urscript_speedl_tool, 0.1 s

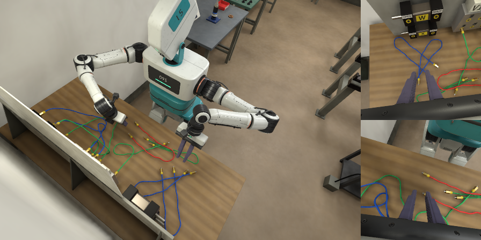R -239 966 630, 15 94 30, 90 -1 -44, 26. L 87 855 384, -20 93 -30, -83 0 56, 26. Base. Camera 1095, 8 82 57, 100 -9 0

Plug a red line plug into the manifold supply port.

speedl(in_tool([-0.036, 0.068, 0.032, 0.43, -0.01, -1.33]), a=5) # right
rq_move(204) # right
speedl(in_tool([0.000, 0.000, 0.000, 0.00, 0.00, 0.00]), a=5) # left
rq_move(204) # left
set_base([0.000, 0.000, 0.00])
